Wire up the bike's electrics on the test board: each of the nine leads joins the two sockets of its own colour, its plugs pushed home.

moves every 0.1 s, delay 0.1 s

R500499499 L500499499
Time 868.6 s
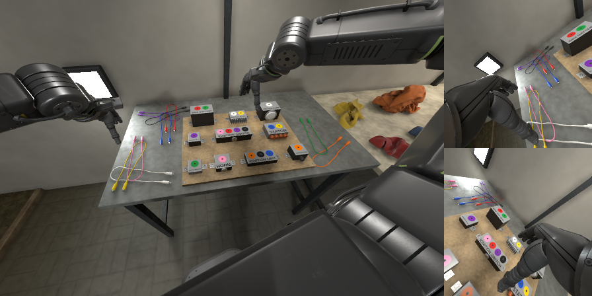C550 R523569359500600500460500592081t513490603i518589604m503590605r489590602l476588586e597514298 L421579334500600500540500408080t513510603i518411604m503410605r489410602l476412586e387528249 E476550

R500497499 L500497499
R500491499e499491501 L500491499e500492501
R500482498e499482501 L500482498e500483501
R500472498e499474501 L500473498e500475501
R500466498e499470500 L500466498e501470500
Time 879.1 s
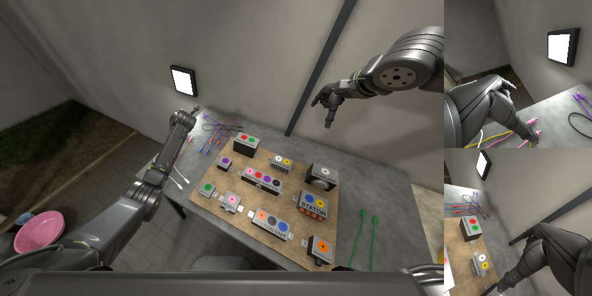C551 R573569339500600500500500600061t513489603i513589604m505537563r491534556l482532550e616513254 L452625391517585550590507457061t513511603i513411604m505463562r492466556l482468550e443608288 E500550

L498511492497491492500
hold
L499501498
hold
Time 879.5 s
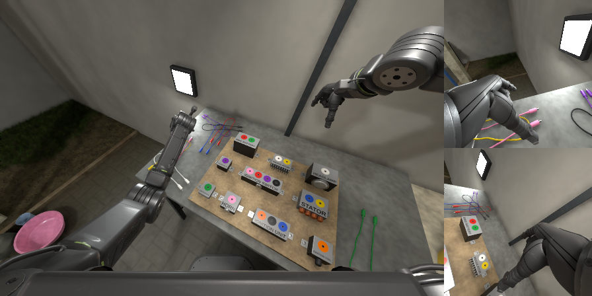C551 R573569339500600500500500600061t513489603i513589604m505537563r491534556l482532550e616513254 L452628389519585549593500464061t513511603i513411604m505463562r492466556l482468550e444609287 E500550

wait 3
L499499498
L498499498
L498499498
hold
hold
L499507498t500497501i500503501
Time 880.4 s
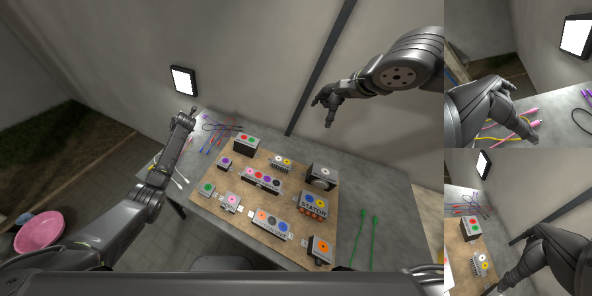C551 R573569339500600500500500600061t513489603i513589604m505537563r491534556l482532550e616513254 L452627389519585549593500464061t513511603i513411604m505463562r492466556l482468550e444609287 E500550

L499517498t500492501i500508501
L499527498t500489497i500511496
L499533499t500489492i500512491
L499534499t500489488i500511487
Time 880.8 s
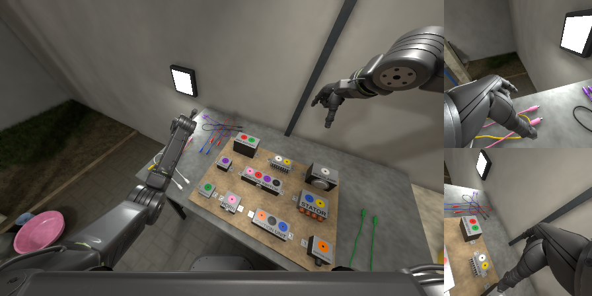C551 R573569339500600500500500600061t513489603i513589604m505537563r491534556l482532550e616513254 L452633389519585549593500464045t513501603i513422603m505463562r492466556l482468550e445610286 E500550

L499532498t500490489i500510490
L499527498t501488493i501510495
L499523498t501489497i501510499
L499518499t501491499i501512500
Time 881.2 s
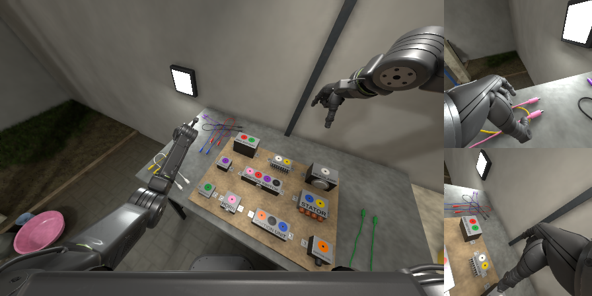C551 R573569339500600500500500600061t513489603i513589604m505537563r491534556l482532550e616513254 L452644389519585549593500464025t513487591i513435592m505463562r492466556l482468550e445611285 E500550

L499515499t501490500i501505500
L499511499i501505500
L499508499i500503500
Lt499500499i500504499
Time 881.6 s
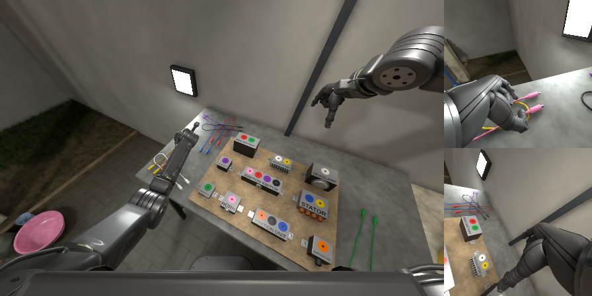C551 R573569339500600500500500600061t513489603i513589604m505537563r491534556l482532550e616513254 L452649389519585549593500464010t515476591i515444592m505463562r492466556l482468550e446611284 E500550

Lt500495496i502513494m500500498r500500498l500499498
Lt500500499i500501500m500501500r500500499l500499500
Lt501496499i501504499m500501500l501500500
Lt500501502i499494503m500500501r500500501
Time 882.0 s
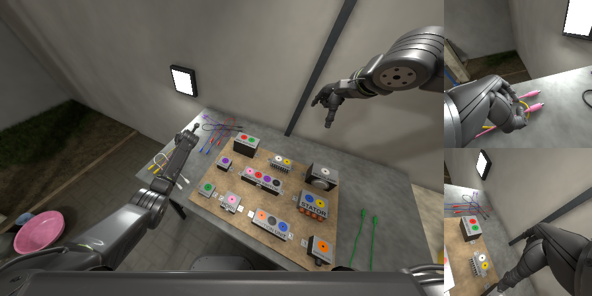C551 R573569339500600500500500600061t513489603i513589604m505537563r491534556l482532550e616513254 L452650389519585549593500464004t514474589i515451590m505464562r492466555l482467550e446611285 E500550

hold
L501501502
L503505507499500501500
L505509512498500501500
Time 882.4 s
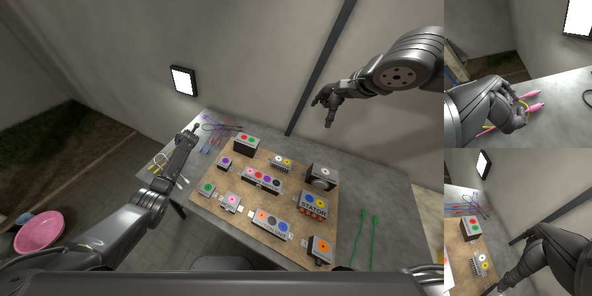C551 R573569339500600500500500600061t513489603i513589604m505537563r491534556l482532550e616513254 L452650389519585549593500464006t514474591i515447592m505464562r492466555l483467550e447611286 E500550

L506512515498500501500
L506514513498500501500
L503514508
L501513503
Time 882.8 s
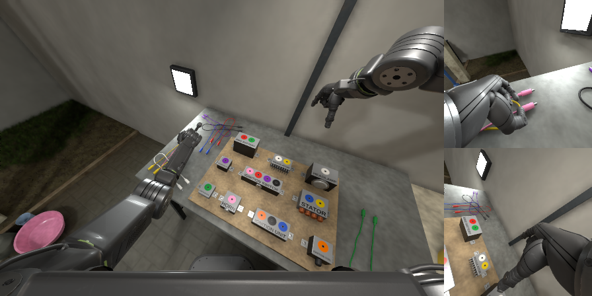C551 R573569339500600500500500600061t513489603i513589604m505537563r491534556l482532550e615513254 L454654394518587547593500464006t514474591i515447592m505464562r492466555l483467550e451604292 E500550

L499510500
L499508498
hold
hold
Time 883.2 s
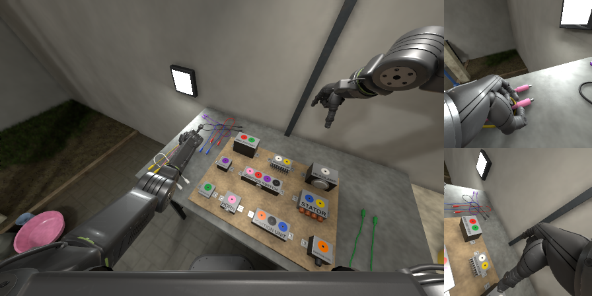C551 R573569339500600500500500600061t513489603i513589604m505537563r491534556l482532550e616513254 L455658395518587546593500464006t514474591i515447592m505464562r492466555l483467550e452602293 E500550

hold
hold
Lt500494500i500505500
hold
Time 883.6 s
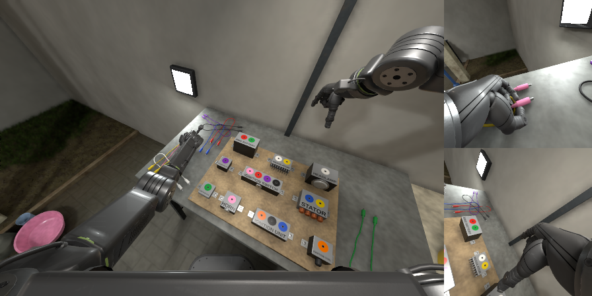C551 R573569339500600500500500600061t513489603i513589604m505537563r491534556l482532550e616513254 L455658394518587546593500464005t514473591i515447592m505464562r492466555l483467550e452602293 E500550

Li500505500
Lt500501500i500502500
Lt501497497i501506497m500500499r500500499l500500499
Lt501491494i502510494m500500497r500500497l500500498
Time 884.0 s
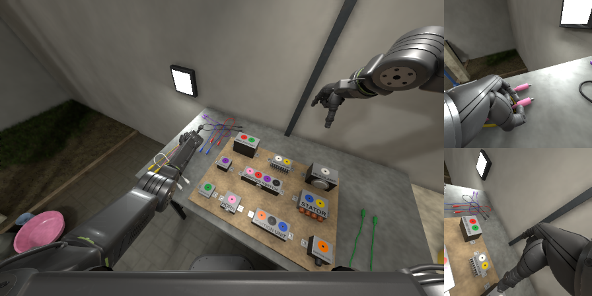C551 R573569339500600500500500600061t513489603i513589604m505537563r491534556l482532550e616513254 L455658394518587546593500464001t515471591i515451592m505464562r492466555l482467550e452602293 E500550

Lt502485491i503514491
Lt501487493i502511493m500500497l501500498
Lt501491496i502508496m500500497r500500498l501500498
Lt501492496r500500498
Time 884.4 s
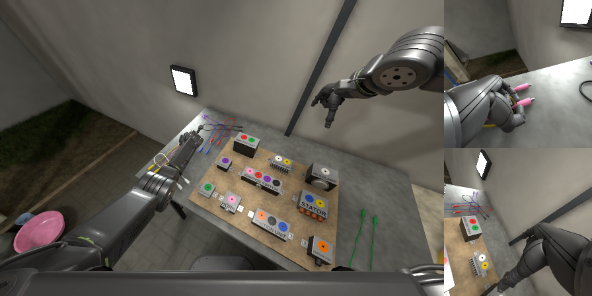C551 R573569339500600500500500600061t513489603i513589604m505537563r491534556l482532550e616513254 L455658394518587546593500464001t515471591i515451592m505464558r492466552l483467547e452602293 E500550

Lm500500497r500500498l500500498
Lr500500498l500500498
L499498499
L499495499m500500498r500500498l500499498
L499488499
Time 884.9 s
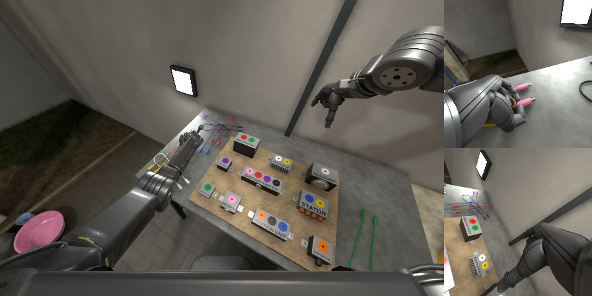C551 R573569339500600500500500600061t513489603i513589604m505537563r491534556l482532550e616513254 L455658395518587546593500464001t515470591i517451592m505464555r492467550l482467545e452602293 E500550

L499480498
L499474498m500499499r500499499l500499499
L499473498
L499479499
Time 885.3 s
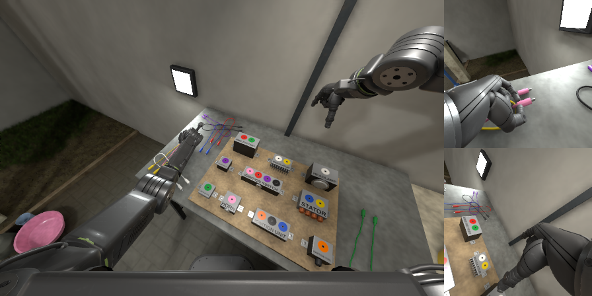C551 R573569339500600500500500600061t513489603i513589604m505537563r491534556l482532550e616513254 L455652394518587546593500464001t515470591i517451592m505463553r492466548l482466544e451604292 E500550

L499487499
Lr500499499l500499499
hold
hold
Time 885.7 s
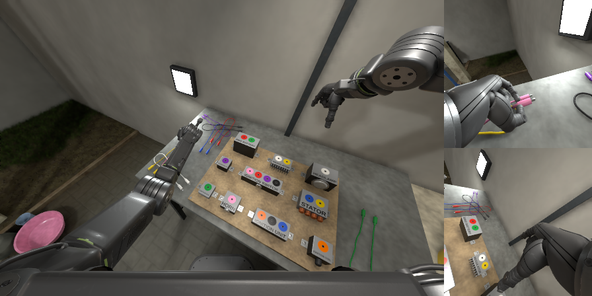C551 R573569339500600500500500600061t513489603i513589604m505537563r491534556l482532550e616513254 L455648394518587546593500464001t515470591i517451592m505463553r492465547l482465543e450605291 E500550

hold
R499499499
R499499502503499500500
R500498507507496500500
R500497514512493499500e507513501
R500495520518490499500e510519501
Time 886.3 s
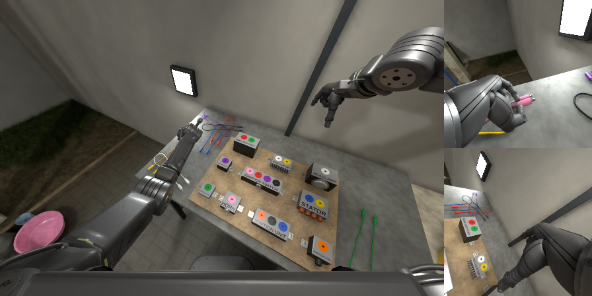C551 R573568341500600504498496600061t513489603i513589604m505537563r491534556l482532550e617515254 L455648394518587546593500464001t515470591i517451592m505463553r492465547l482465542e450605291 E500550

R500492524524487499500e513525500
R499488526529484498500e516531497
R498485524533481497500
R497483520537478495500
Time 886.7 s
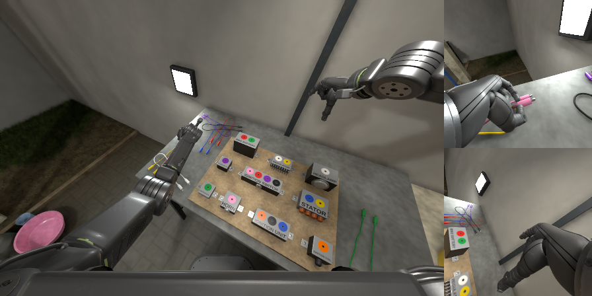C551 R573566350499595530483470594061t513489603i513589604m505537563r491534556l482532550e621524253 L455648394518587546593500464001t515470591i517451592m505463553r492465547l482465542e450605291 E500550

R496482513539475492500
R495484503540474489500
R494488492540472485500
R494496481538472481500
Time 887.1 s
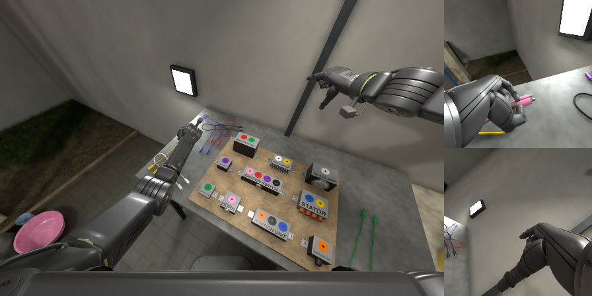C551 R572560356493575566456438565061t513489603i513589604m505537563r491534556l482532550e627540248 L455648394518587546593500464001t515470591i517451592m505463553r492465547l482465542e450605291 E500550

R496507472535472477500
R498519464531473473500
R501533459526474470500e501546466
R505548456519477467500e498544465
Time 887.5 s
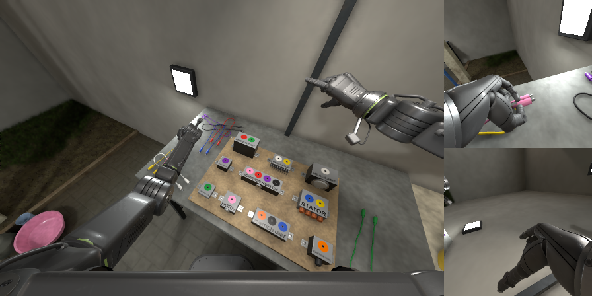C551 R570561349485546587426437521061t513489603i513589604m505537563r491534556l482532550e629556239 L455648394518587546593500464001t515470591i517451592m505463553r492465547l482465542e450605291 E500550

R509559456513479466500e495541466
R512566458506482466500e493536468
R516566460502485467500e492528470
R518563463498488470500e492522472
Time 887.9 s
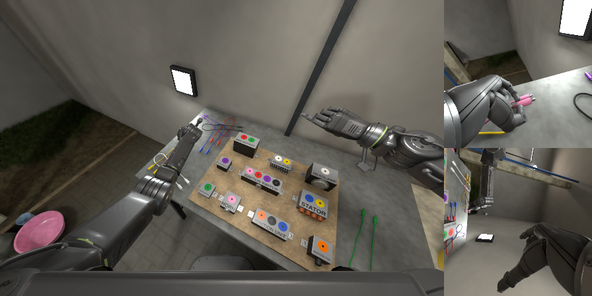C551 R573580335480539590406468493061t513489603i513589604m505537563r491534556l482532550e627569227 L454648395518587546593500464001t515470591i517451592m505463553r492465547l482465542e450605292 E500550

R518555467496490474500e492518478 Lt502492497i500508495r499499500
R515545473495492480500e494513483
R511533480496495485500e496507488
R507519488497497491500e498503494
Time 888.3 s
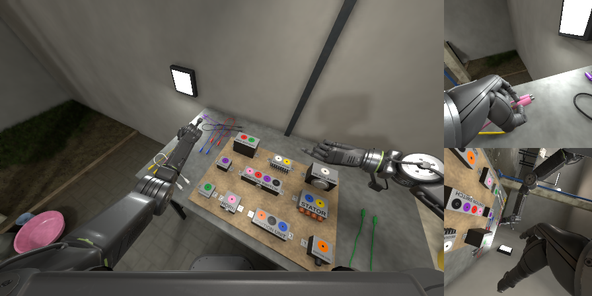C551 R579598325483547586402495483061t513489603i513589604m505537563r491534556l482532550e624575220 L455648395518587546593500464001t516471591i515451592m505463553r491464547l482465542e450605292 E500550

R503508494
hold
R499500498
hold
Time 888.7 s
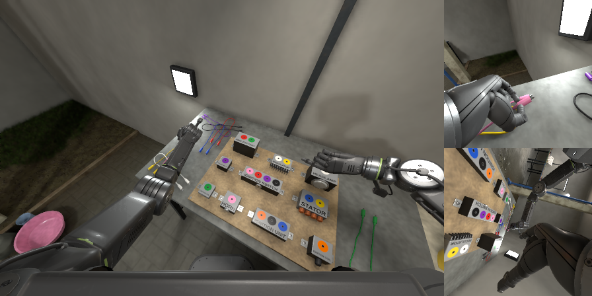C551 R580602323484550585402500481061t513489603i513589604m505537563r491534556l482532550e624575219 L455648395518587546593500464001t516471591i515451592m505463553r491464547l482465542e450605292 E500550

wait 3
R498498498
hold
R498498498
hold
hold
L500490499t500492495i501507496
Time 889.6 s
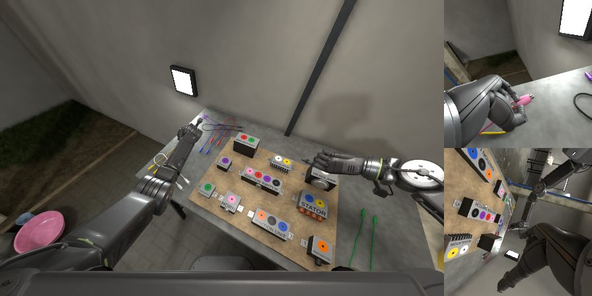C551 R580601323484550585402500481061t513489603i513589604m505537563r491534556l482532550e624575219 L455648395518587546593500464001t516471591i515451592m505463553r491464547l482465542e450605292 E500550

L502479500e496498501
L504465500501503502500
L506455500502506505500
L508445500504511509500
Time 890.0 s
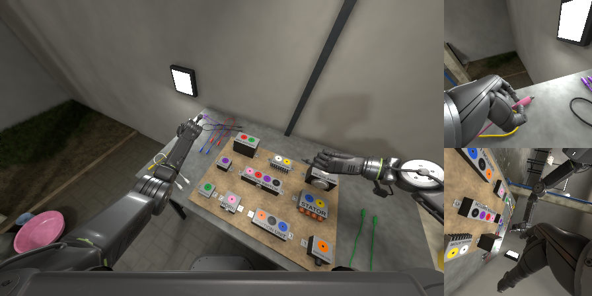C551 R580601323484550585402500481061t513489603i513589604m505537563r491534556l482532550e624575219 L456639395517587547592503461001t516471591i515451592m505463553r491464547l482465542e449605292 E500550

L509438499505514512500t501490495i502509495
L510438499506517514500t501488494i502510494
L510441498507518515500t501487493i502512493
L509447497507519515500t501485491i503513492e483497502
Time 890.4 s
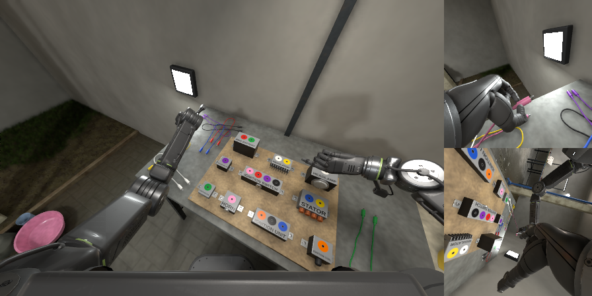C551 R580601323484550585402500481061t513489603i513589604m505537563r491534556l482532550e624575219 L459619395513586549583518447001t516470591i516451592m505463553r491464547l482465542e445605292 E500550

L509451496508518515500t501484490i502515490
L509455496508518515500t502483489i501516489
L509458495508518516500
L508460495508518516500
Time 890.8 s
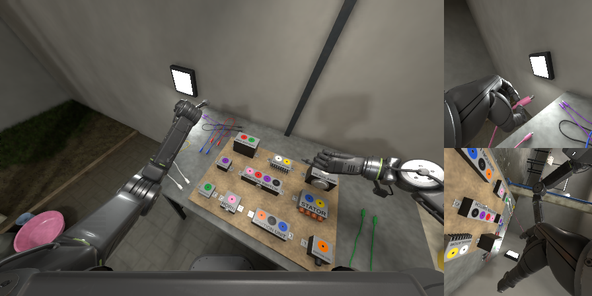C551 R580601323484550585402500481061t513489603i513589604m505537563r491534556l482532550e624575219 L462604394508583555565537434001t515470591i516451592m505463553r491464547l482465542e440604292 E500550

L508462494508518516500
L508464494508518515500
L508466494509518515500e478492502
L508467494509517515500t502487493i502512493m500499499e477491502
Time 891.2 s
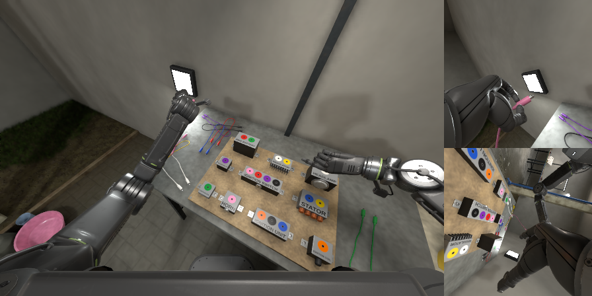C551 R580601323484550585402500481061t513489603i513589604m505537563r491534556l482532550e624575219 L465591393505579561542554427001t515470591i515451592m505463553r491464547l482465542e433602292 E500550

L508468493509517515500t502490494i502510494
L507469493509517516500t501491495i501508495
L507470492510517516500
L507471492510517516500
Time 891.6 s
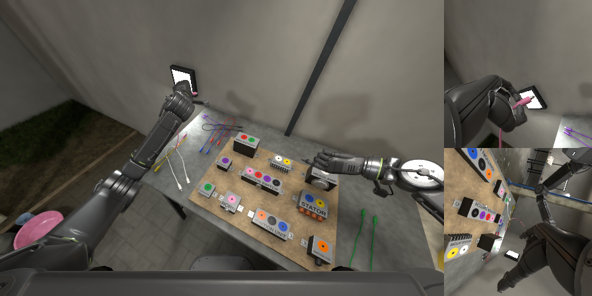C551 R580601323484550585402500481061t513489603i513589604m505537563r491534556l482532550e624575219 L468581391503573568517567428001t515470591i516451592m505462552r491464547l482465542e426599293 E500550

L508471492510516516500t501492496i500507496
L507472492510516516500i501507496
L508472491510516516500
L507472491510516517500t501491495i502508496
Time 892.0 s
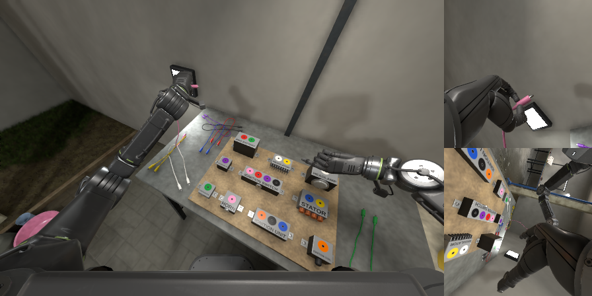C551 R580601323484550585402500481061t513489603i513589604m505537563r491534556l482532550e624575219 L471572389504565576491575435001t515470591i515451592m505462552r491464547l482465542e419595293 E500550

L507475491509515516500t501489494i502510495
L504482493507510511500t502488493i502511493
L502490495504506506500t501489494i501510494
Lt501491495i501509495
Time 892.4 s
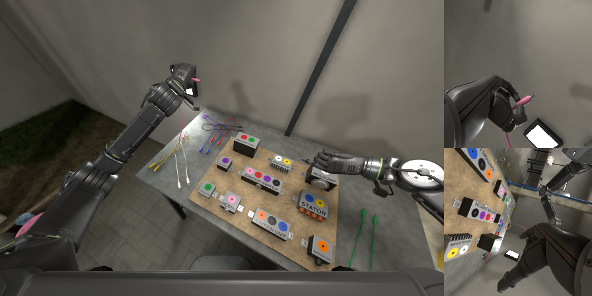C551 R580601323484550585402500481061t513489603i513589604m505537563r491534556l482532550e624575219 L473565387505559580472578444001t516470591i516451592m505462552r491464547l482465542e414590293 E500550

Lt501492496i501507496
L499499499i501507496
hold
hold
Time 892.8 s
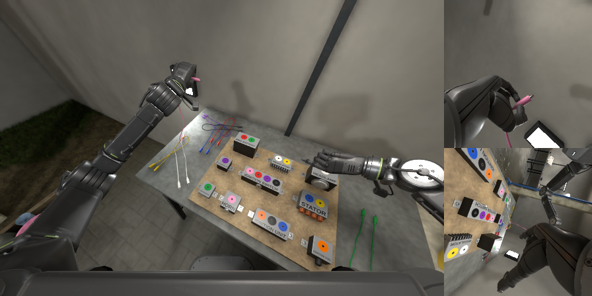C551 R580601323484550585402500481061t513489603i513589604m505537563r491534556l482532550e624575219 L473565387505559581471578445001t516470591i516451592m505462552r491464547l482465542e413590293 E500550

L501491496503504505500
L504483493506509511500
L507476490509513516500e480474502
L508474488510514517500e479470502
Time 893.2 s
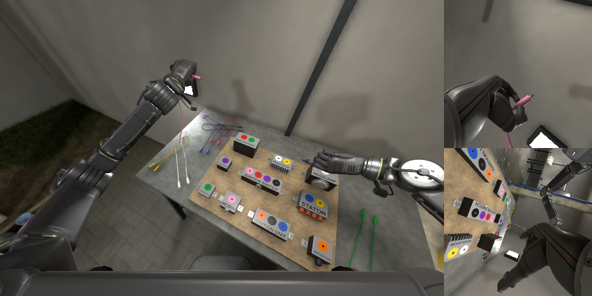C551 R580601323484550585402500481061t513489603i513589604m505537563r491534556l482532550e624575219 L475561386505555583459577451001t516470591i515451592m505462552r491464547l482465542e410586294 E500550

L508474488510514518500t501490494i502509495
L508474487510514518500t501488493i502510494
L508474487510514518500t501487492i502512493
L509473486509514519500t501485491i502513491
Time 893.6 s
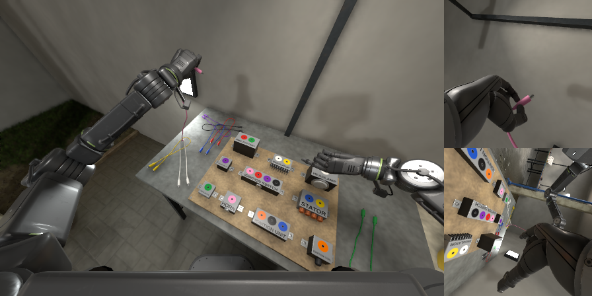C551 R580601323484550585402500482061t513489603i513589604m505537563r491534556l482532550e624575219 L478552382508546588437571468001t515470591i516451592m505462552r491464547l482465542e404575294 E500550

L509473485509513519500t502484490i503515490
L509472484509513519500i501516489
L510472483509512519500
L510471482508512520500t502483490
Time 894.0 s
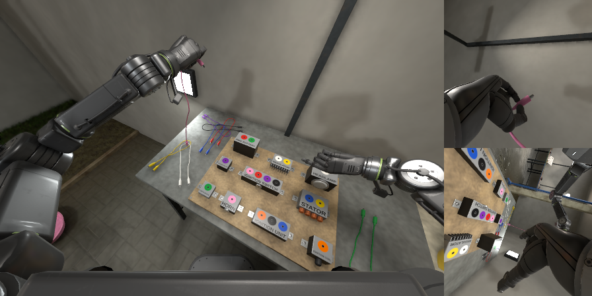C551 R580601323484550585402500481061t513489603i513589604m505537563r491534556l482532550e624575219 L482543378512539591420558486001t515470591i516451592m505462552r491464547l482465542e399562294 E500550

L512470480507512521500
L512468478506511521500
L513466475505511522500
L514464472504510522500
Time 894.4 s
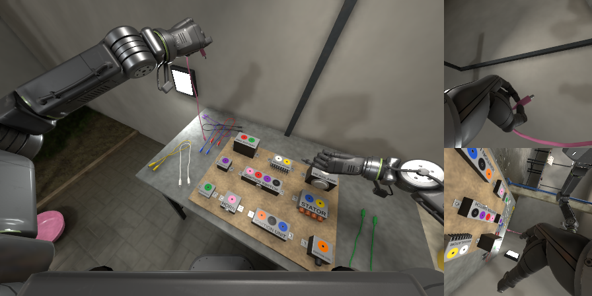C551 R580601323484550585402500482061t513489603i513589604m505537563r491534556l482532550e624575219 L486533371515535593407537501001t515470591i516451592m505462552r491464547l482465542e397545293 E500550

L516461467503509523500
L519457462500507523500
L521454456496503519500e518447493
L522453452493498513500e522449492
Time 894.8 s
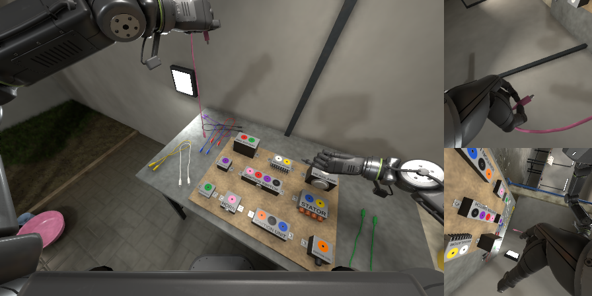C551 R580601323484550585402500482061t513489603i513589604m505537563r491534556l482532550e624575219 L492520360513537592401513509001t515470591i516451592m505462552r491464547l482465542e400527291 E500550

L520457452492494507500e522454491
R499499498 L518461455492492503500t502485491i502514491e521460491
L514468461493493501500t501490494i501509495
L510474467495494500500t501492496i501507496
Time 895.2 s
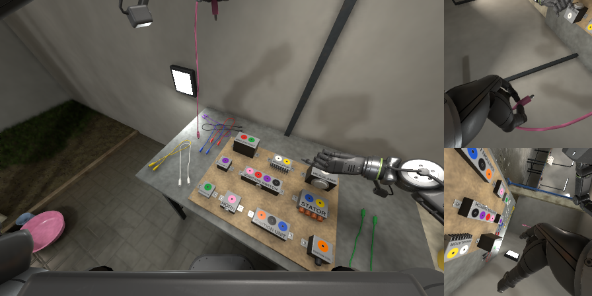C551 R580601323484550585402500481061t513489603i513589604m505537563r491534556l482532550e624575219 L498507345504546589400507501001t515470591i516451592m505462552r491464547l482465542e407513288 E500550

L506481474497496500500
L504485480498498500500
L502491487499499500500
hold
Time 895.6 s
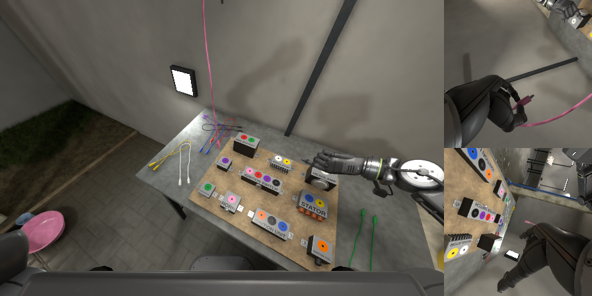C551 R580601323484550585402500481061t513489603i513589604m505537563r491534556l482532550e624575219 L500501338500549587400506497001t515470591i516451592m505462552r491464547l482465542e410508286 E500550

hold
hold
hold
hold
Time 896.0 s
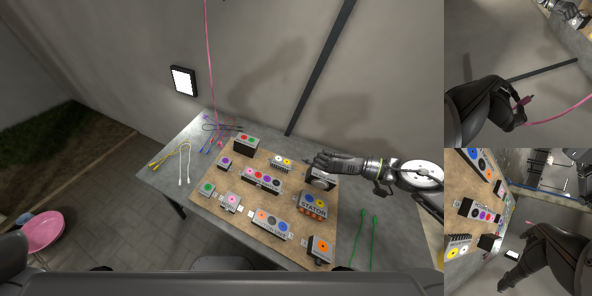C551 R580601323484550585402500481061t513489603i513589604m505537563r491534556l482532550e624575219 L500501338500549587400506497001t515470591i516451592m505462552r491464547l482465542e410508286 E500550

hold
hold
hold
hold
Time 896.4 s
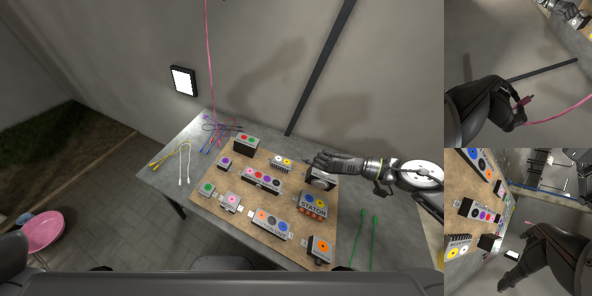C551 R580601323484550585402500481061t513489603i513589604m505537563r491534556l482532550e624575219 L500501338500549587400506497001t515470591i516451592m505462552r491464547l482465542e410508286 E500550

hold
hold
hold
hold
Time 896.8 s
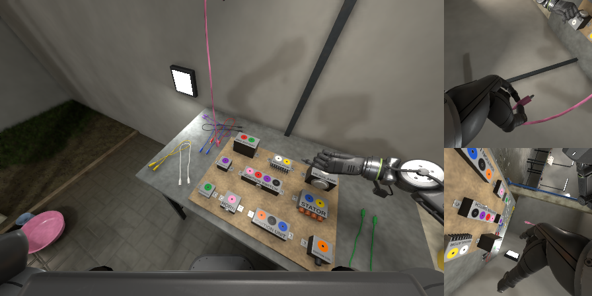C551 R580601323484550585402500481061t513489603i513589604m505537563r491534556l482532550e624575219 L500501338500549587400506497001t515470591i516451592m505462552r491464547l482465542e410508286 E500550

hold
hold
hold
hold
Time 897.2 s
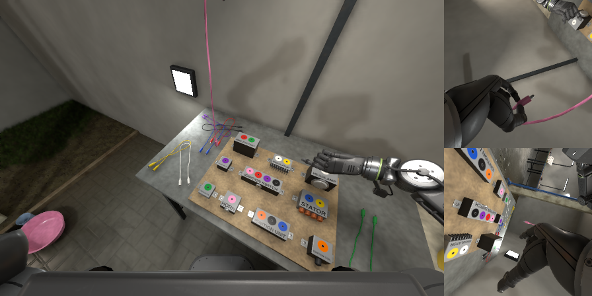C551 R580601323484550585402500481061t513489603i513589604m505537563r491534556l482532550e624575219 L500501338500549587400506497001t515470591i516451592m505462552r491464547l482465542e410508286 E500550

hold
hold
hold
hold
